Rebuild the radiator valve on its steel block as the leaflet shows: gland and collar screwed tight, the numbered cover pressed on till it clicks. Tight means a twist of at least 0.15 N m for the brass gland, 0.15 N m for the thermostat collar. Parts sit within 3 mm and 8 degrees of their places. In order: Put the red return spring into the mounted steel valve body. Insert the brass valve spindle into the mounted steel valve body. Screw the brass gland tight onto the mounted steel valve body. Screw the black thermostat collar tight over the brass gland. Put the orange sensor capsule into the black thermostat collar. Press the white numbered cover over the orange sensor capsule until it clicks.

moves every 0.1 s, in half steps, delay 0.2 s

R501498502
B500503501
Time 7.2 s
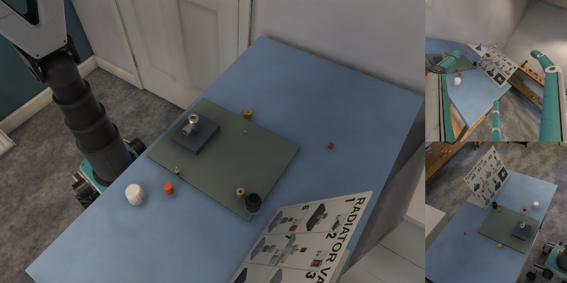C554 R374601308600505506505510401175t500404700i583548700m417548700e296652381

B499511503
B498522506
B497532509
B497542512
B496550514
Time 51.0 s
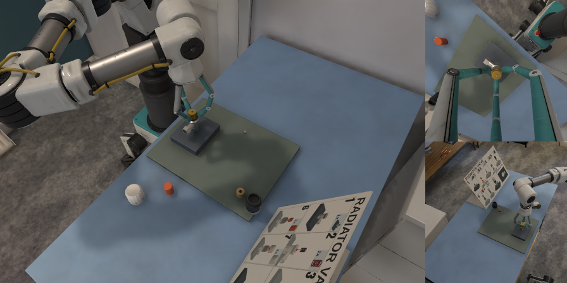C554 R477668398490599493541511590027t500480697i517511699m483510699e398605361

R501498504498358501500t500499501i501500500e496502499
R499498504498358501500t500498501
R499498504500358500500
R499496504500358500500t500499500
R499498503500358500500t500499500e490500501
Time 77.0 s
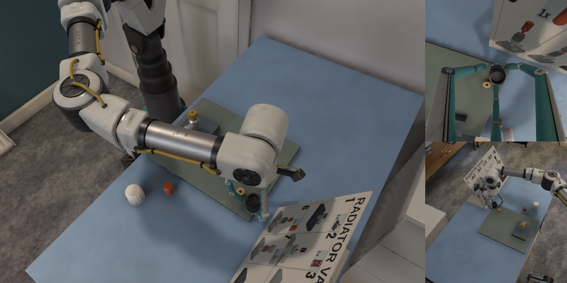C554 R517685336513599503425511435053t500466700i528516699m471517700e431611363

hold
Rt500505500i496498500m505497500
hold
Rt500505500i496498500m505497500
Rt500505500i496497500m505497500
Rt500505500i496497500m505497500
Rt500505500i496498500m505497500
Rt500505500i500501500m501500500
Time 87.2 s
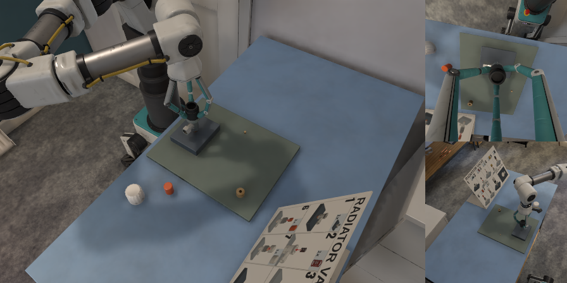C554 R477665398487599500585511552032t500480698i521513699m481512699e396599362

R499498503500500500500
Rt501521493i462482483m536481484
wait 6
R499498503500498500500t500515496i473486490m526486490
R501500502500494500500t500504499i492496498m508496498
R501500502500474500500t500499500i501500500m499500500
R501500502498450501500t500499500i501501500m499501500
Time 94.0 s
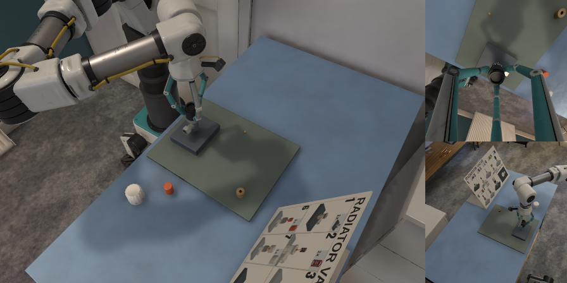C554 R478666396512599503430511429032t500478699i520512699m481513699e399601361

R499496504500644500500i464482484
R499496504500646500500e494496502
R499496504500646500500
R499496504500644500500
R497498505500644500500
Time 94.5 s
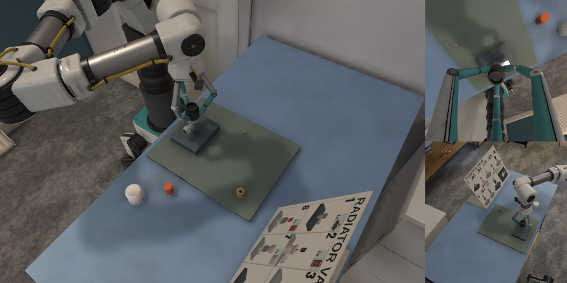C554 R477666396509599491403511522032t500478699i520512699m481513699e398601361

R499498504500644500500e490496501
R499496504500644500500
R499496504500644500500
R499496504500644500500
R500496506500644500500
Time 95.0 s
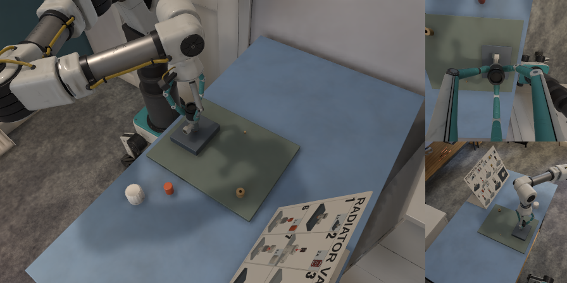C554 R476666398497599488467511594032t500478699i519511699m481513699e398600361

R500498506498644501500e496494501
R502496506498640501500
R501496504500622500500
R501496504500596500500
R501496504500562500500
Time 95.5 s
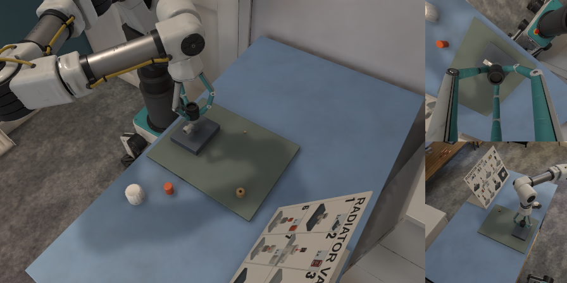C554 R477666399488599495561512579032t500477699i519511699m480512699e398599361

hold
Rt500524492i468485486m531481486
Rt500526490i465483484m534479484
Rt500526491
Rm535479484
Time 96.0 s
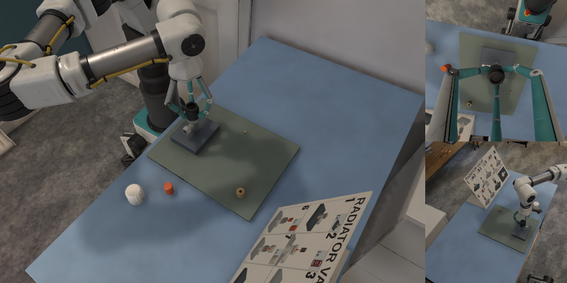C554 R478666399487599500584511553032t500478699i519512699m480512699e398599361

Rt500514496i482491494m518489494
R501496504500496500500t500501500i500500501m500500501
R501496504500484500500t500499500i501501500m499501500
R501498504500462500500t500499500i501501500m499501500
R499498503500432500500t500499499i501501499m499501499
R499498503500400500500t500499500i502501500m498502500e490502501
R499498503500376500500t500496500i505502500m496502500
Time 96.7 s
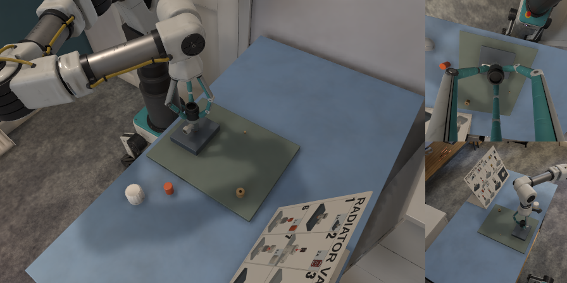C554 R478666399487599499580511559037t500475699i520513699m478513700e398599361

R499498503500362500500t500495500
R501498502500356500500t500497500
R501498502500356500500i502501500e492502501
R499496503500356500500i501500500
R499496504500354500500
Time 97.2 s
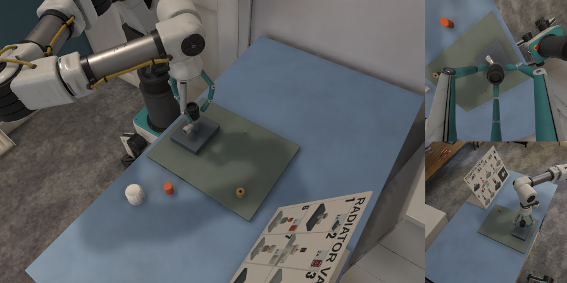C554 R476666399492599490511511599047t500469699i525515699m474515700e398600361

R499496504500354500500
R499498503500354500500
R499498503500354500500e487502500
R499498503500354500500
R501498502500354500500
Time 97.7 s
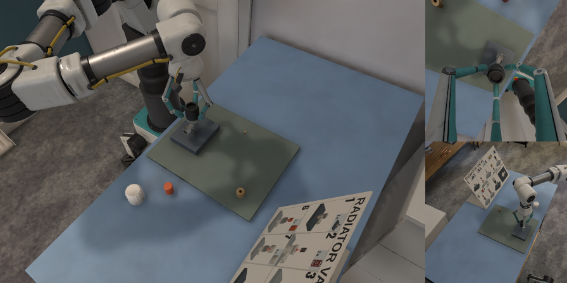C554 R476666397504599488421511561047t500470699i526515699m474515700e398601361

R501498504500356500500
R501498502500356500500
R499498503500354500500e490500501
R499496504500354500500
R499496504500354500500
